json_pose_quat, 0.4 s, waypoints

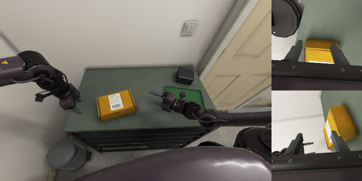R 434 -200 171, 73 67 -18, -13 -12 -98, 66. L 479 186 171, 0 -9 -100, 100 5 0, 66. Base. Head -16 52. Camera 127 -20 669, 59 -17 -79, -27 -96 0
{"right": {"position": [0.434, -0.200, 0.171], "rotation": [0.587, -0.702, 0.308, -0.259], "gripper": 0.066}, "left": {"position": [0.479, 0.186, 0.171], "rotation": [0.033, 0.689, 0.723, -0.031], "gripper": 0.066}, "base": [0.000, 0.000, 0.000], "head": [-0.278, 0.909]}

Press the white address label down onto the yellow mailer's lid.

{"right": {"position": [0.435, -0.200, 0.170], "rotation": [0.587, -0.699, 0.314, -0.260]}, "left": {"rotation": [0.032, 0.689, 0.723, -0.030]}}
